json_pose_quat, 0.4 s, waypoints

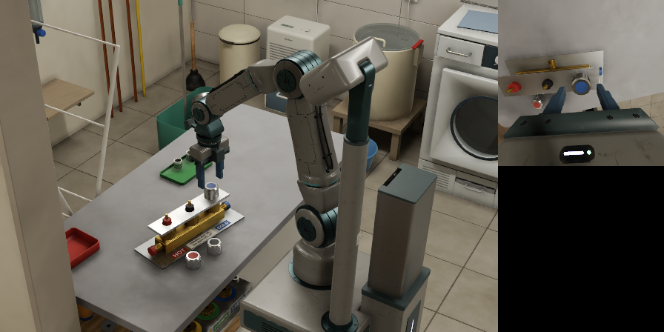R 449 -54 149, -1 0 -100, -18 -98 0, 60. Base. Camera -638 1404 1387, 46 -70 -55, -84 -55 0
{"arm": {"position": [0.449, -0.054, 0.149], "rotation": [0.002, -0.996, 0.089, 0.005], "gripper": 0.060}, "base": [0.000, 0.000, 0.000]}

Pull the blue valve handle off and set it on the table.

{"arm": {"position": [0.448, -0.054, 0.108], "rotation": [0.001, -0.996, 0.089, 0.004]}}
